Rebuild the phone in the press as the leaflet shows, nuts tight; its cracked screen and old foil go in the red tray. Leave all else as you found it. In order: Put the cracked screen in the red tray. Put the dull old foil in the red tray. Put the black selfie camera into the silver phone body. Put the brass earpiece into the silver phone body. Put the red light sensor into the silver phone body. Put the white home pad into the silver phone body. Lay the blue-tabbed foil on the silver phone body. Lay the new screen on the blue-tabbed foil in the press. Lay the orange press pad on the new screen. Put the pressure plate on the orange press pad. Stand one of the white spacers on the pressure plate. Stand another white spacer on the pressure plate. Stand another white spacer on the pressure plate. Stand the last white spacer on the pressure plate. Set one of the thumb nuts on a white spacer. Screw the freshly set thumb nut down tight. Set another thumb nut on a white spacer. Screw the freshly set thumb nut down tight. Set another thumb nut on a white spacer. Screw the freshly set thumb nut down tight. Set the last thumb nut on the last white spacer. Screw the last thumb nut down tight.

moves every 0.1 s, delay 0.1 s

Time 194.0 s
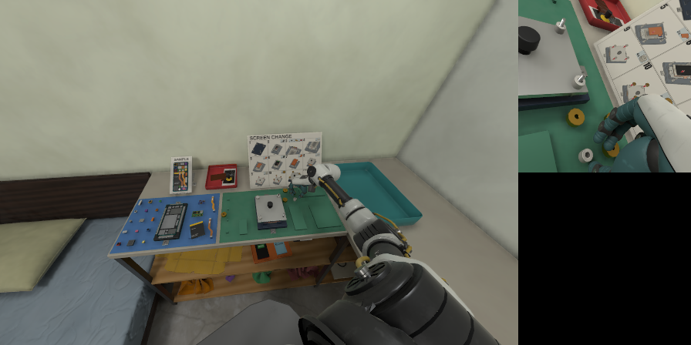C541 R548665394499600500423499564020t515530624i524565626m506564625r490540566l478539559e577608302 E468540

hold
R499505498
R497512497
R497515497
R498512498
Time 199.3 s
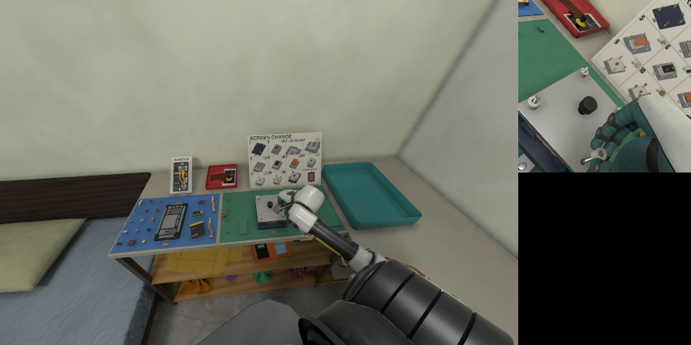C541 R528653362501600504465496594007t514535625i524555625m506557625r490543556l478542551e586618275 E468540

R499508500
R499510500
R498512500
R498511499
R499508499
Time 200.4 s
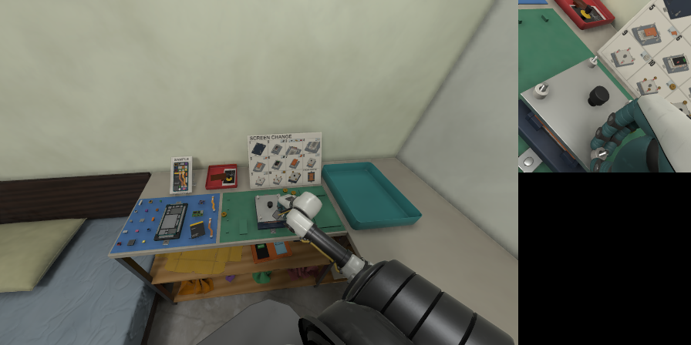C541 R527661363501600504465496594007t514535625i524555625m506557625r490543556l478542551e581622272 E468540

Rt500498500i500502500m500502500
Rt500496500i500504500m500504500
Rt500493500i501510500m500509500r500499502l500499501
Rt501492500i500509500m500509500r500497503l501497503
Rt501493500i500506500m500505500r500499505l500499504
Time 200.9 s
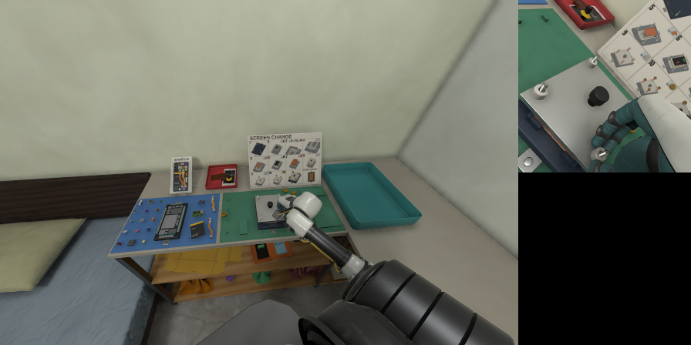C541 R528661363501600504465496594014t514531625i524560626m506561626r490543556l478542551e581622272 E468540

Rt501498500r500499504l500499503
Rt500502500i499500500r500501505l501499506
Rt500503500m501499500r500499505
R499496500r500499505
R499492500
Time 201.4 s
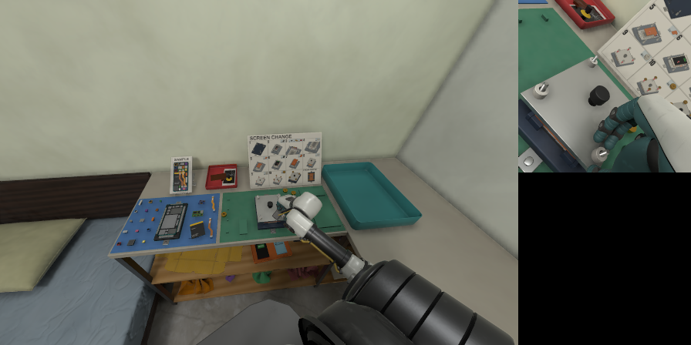C541 R528661362501600504465496594024t515527625i524566626m506566626r490541563l479539558e581622271 E468540

R499487500
R499485499
R499487499
hold
hold
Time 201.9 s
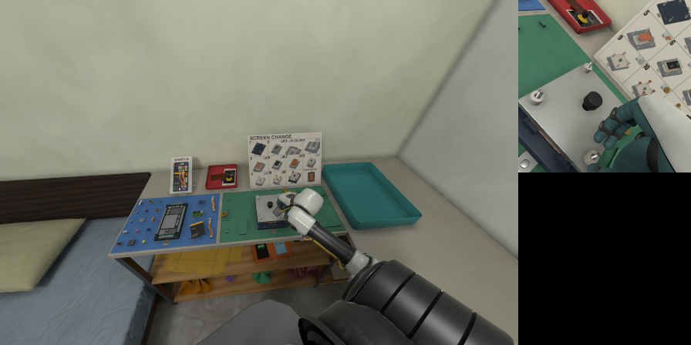C541 R528656362501600504465496594023t515528625i523566626m507565626r490540566l479539559e584619274 E468540

hold
R500493503t500496500i500504500m500505500
R503489508500501500500
R510493522499504500500
R516501536499507500500
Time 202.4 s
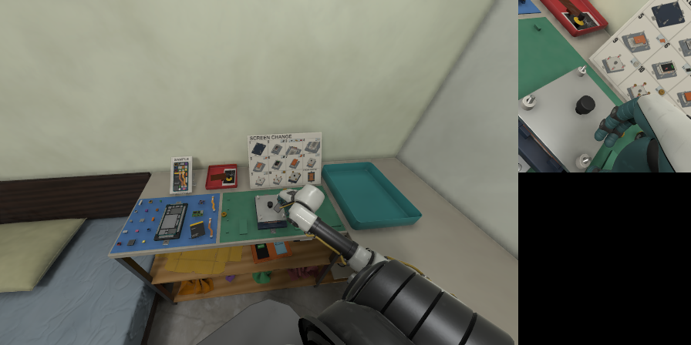C541 R529653365501600504466496594030t515525625i523569626m507570626r490540566l479539559e586617276 E468540

R520507545499509500500
R521509547499509500500
R522510548499509500500
R522510547499509501500
R521511545499509501500
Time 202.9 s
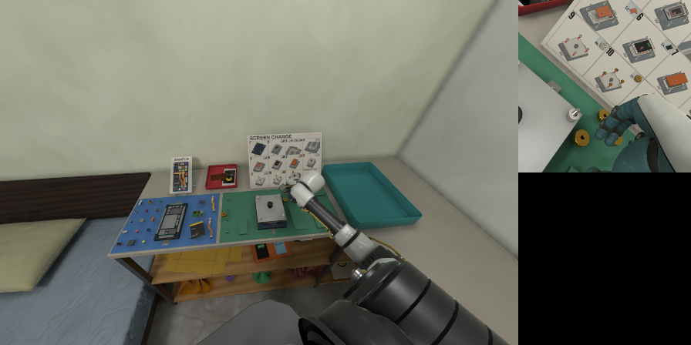C541 R540658388500600501481499598031t515524625i523569626m507570626r490540566l479539559e578618288 E468540

R519511540500508500500
R513512528500505499500
R506511515501503499500
R502507505
hold
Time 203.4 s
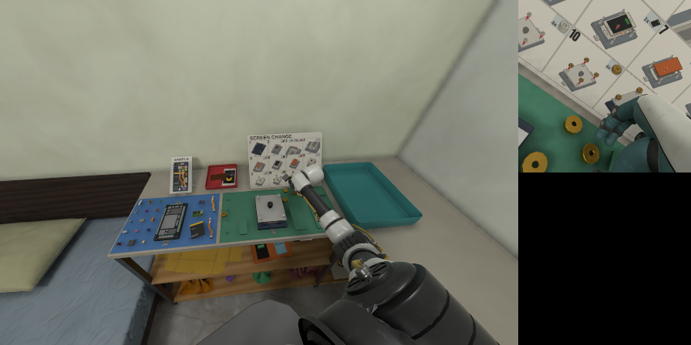C541 R547665403500600500491500600031t515524625i523569626m507570626r490540566l479539559e566618299 E468540

R500498498500500500500
hold
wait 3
R500498499
R501497499
hold
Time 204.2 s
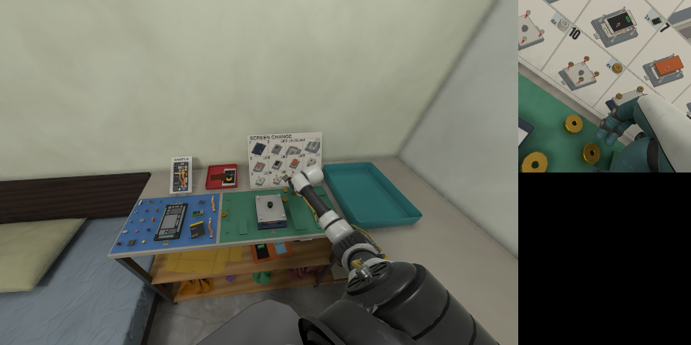C541 R547665403500600500491500600031t515524625i523569626m507570626r490540566l479539559e565618299 E468540

hold
hold
R498506500
R497512502
R497515502
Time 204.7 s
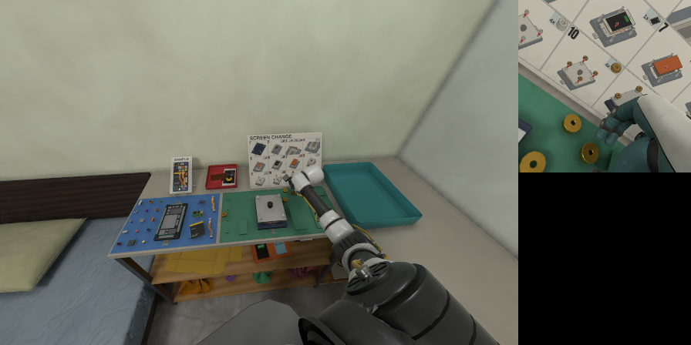C541 R547666403500600500491500600031t515524625i523569626m507570626r490540566l479539559e565618300 E468540

R499512501
R500507500
hold
hold
Rt500507500i500494500m500494500
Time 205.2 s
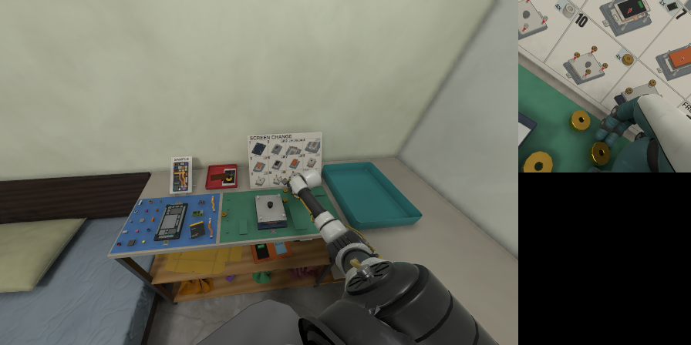C541 R547671404500600500491500600031t515524625i523569626m507570626r490540566l479539559e561619300 E468540

hold
Ri500494500
Rt500506500i500494500m500494500
Rt500501500i500499500m500494500
Rt500503499i500498499m500499499
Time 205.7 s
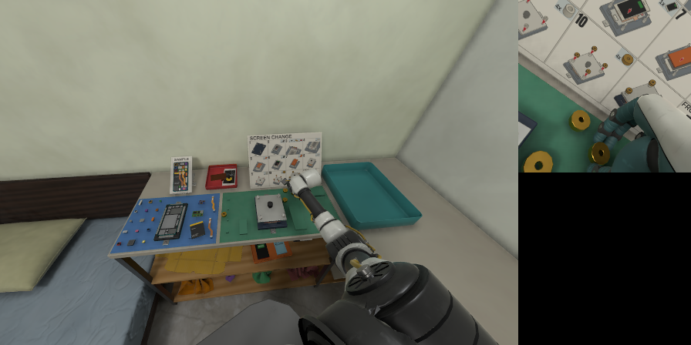C541 R547671404500600500491500600020t515528625i524563626m507563626r490540566l479539559e561619301 E468540

R499499499t501508498i500496499m499498499r500500499
Rt501513496i499494498m499497497r500500497l500501498
Rt501515496i499493498m499495498l501500497
Rr500500497
Rm500494498r500500497l501500497
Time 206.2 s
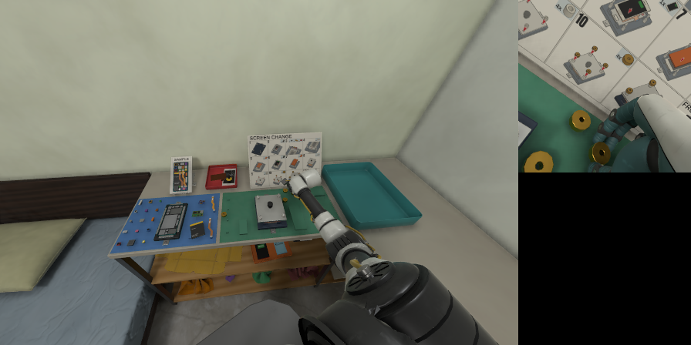C541 R547671404500600500491500600018t515529625i524563626m506563625r490540564l479539557e561619300 E468540

Rr500500497
Rr500500497l500500498
R499497499r500500497l500500498
R499493497
R498489494
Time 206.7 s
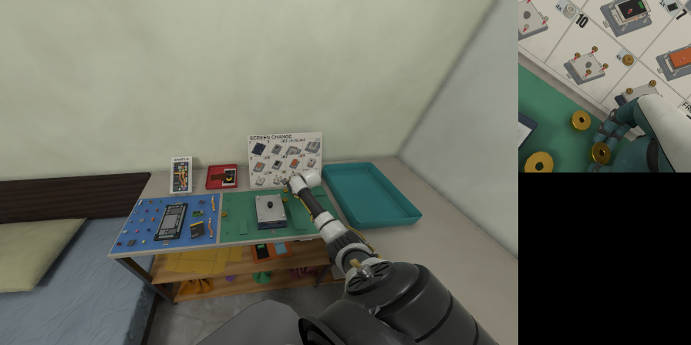C541 R547671404500600500491500600018t515529625i524562626m506563625r490540559l479539554e561619300 E468540

R493483482r500501498l500501498
R487480469
R481477457
R478476451r499501499l500501499
R477476449
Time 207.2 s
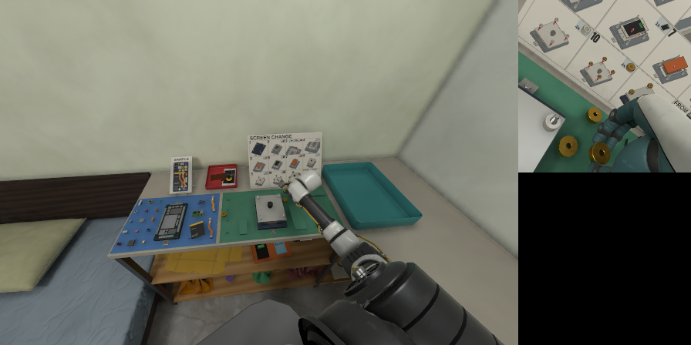C541 R541662391500600500491500600018t515529625i524562626m506563625r491541557l479540552e569620292 E468540

R477477448
R478478450i499493498r500502499l500501500
R479480454
R483484464
R488489476
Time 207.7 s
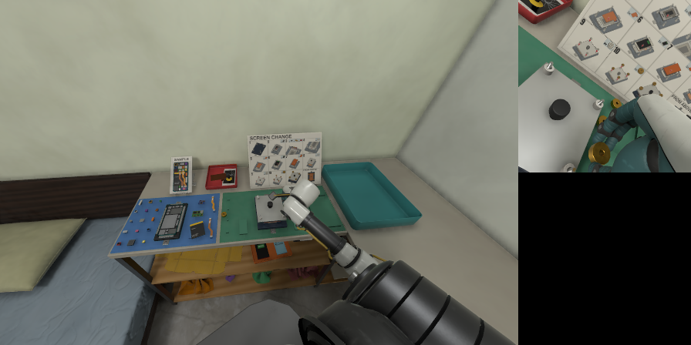C541 R530652367500600501491499600018t515529625i524562626m506563625r490543556l478542551e578622279 E468540

R494494489
R497498497
hold
hold
hold
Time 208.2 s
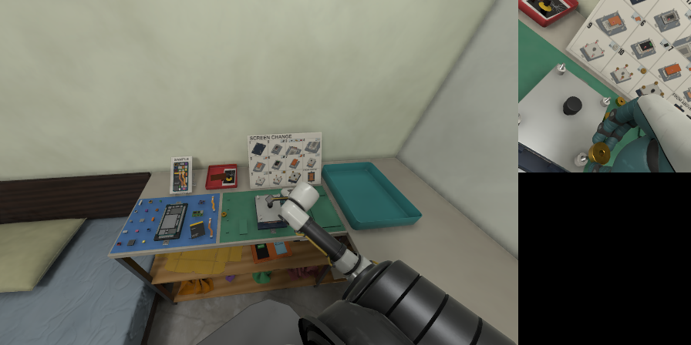C541 R528650362500600500491500600018t515529625i524562626m506563625r490543556l478542551e577624275 E468540

R499498499
R498501499499500501500
R498507500498500501500
R498512500
R498512500
R498510499
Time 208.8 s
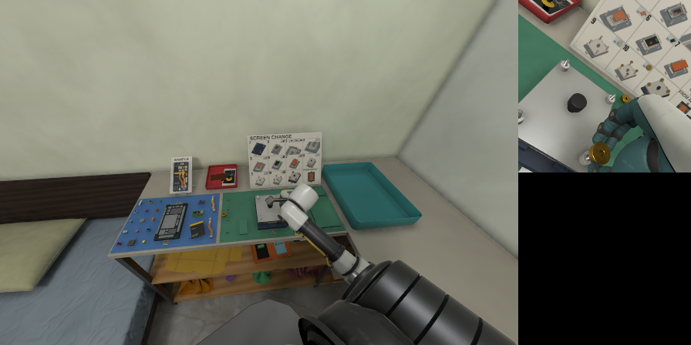C541 R528654362499600498491502600018t515529625i524562626m506563625r490543556l478542551e576624275 E468540

R499508499
R499506499
hold
hold
hold
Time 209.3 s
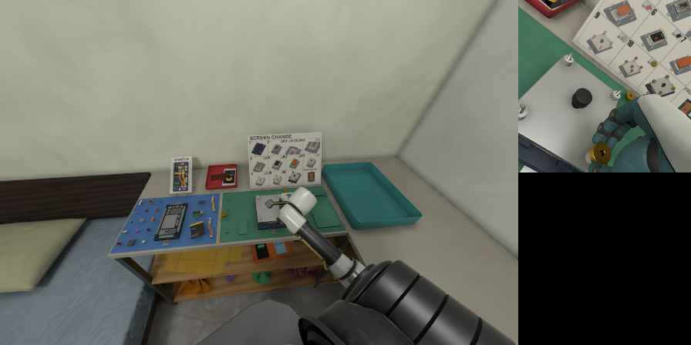C541 R528657362499600498491501600019t514529625i524562626m506564625r490543556l478542551e574626273 E468540

Rt501506499i499496499m500497499
Rt500499500i500499500m500499500
Rt500498500i500502500m500502500
Rt500496500i500504500m500504500
Rt500496500i500505500m500505500
hold
Ri500503500r500499502l500499502
Rt501500500r500497504l501498503
